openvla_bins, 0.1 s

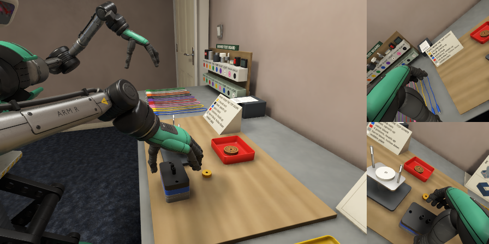R -25 100 491, -2 83 56, 94 -17 28, 76, tips 15 1 124, 21 92 125, 4 92 125, -12 93 121, -28 94 107. L -167 -231 820, 3 92 39, -98 11 -19, 96, tips 15 12 123, 21 -106 124, 4 -106 125, -12 -107 122, -28 -104 102. Camera 1165, -3 -92 -39

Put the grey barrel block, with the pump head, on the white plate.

128 134 131 128 128 128 203 128 128 128 128 128 128 128 128 128 128 128 128 128 128 128 128 128 128 128 128 128 255 128 128 128 128 128 128 128 128 128 128 128 128 128 128 128
